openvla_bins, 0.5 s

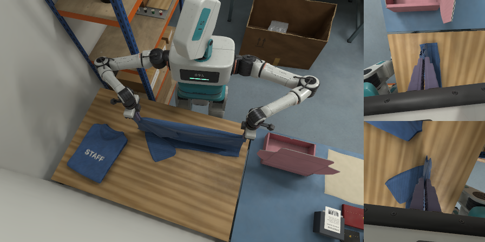R -259 -19 1308, 6 41 91, 20 -90 39, 4. L 350 83 1224, 6 40 91, -20 90 -38, 4. Base. Camera 1397, -6 -41 -91

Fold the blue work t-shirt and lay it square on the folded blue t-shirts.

125 150 132 128 128 128 5 125 150 131 128 128 128 7 128 128 128
